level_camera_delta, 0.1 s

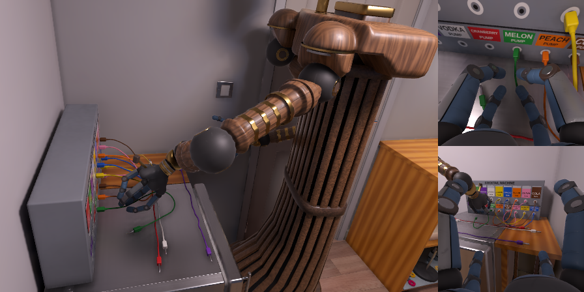R 67 654 1359, -84 -17 -51, -48 68 56, 195, tips 0 -110 179, 109 0 179, 0 109 179, -109 0 179. L -266 729 923, -70 65 -29, -69 -54 47, 35, tips 0 27 179, 28 0 179, 0 -27 179, -27 0 179. Base. Camera 810, 4 45 89, 100 -10 0

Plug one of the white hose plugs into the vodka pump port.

R499500500500500500500t500500500i500500500m500500500r500500500 L521493501500481499499t500499500i500500500m500500500r500500500 B500500500
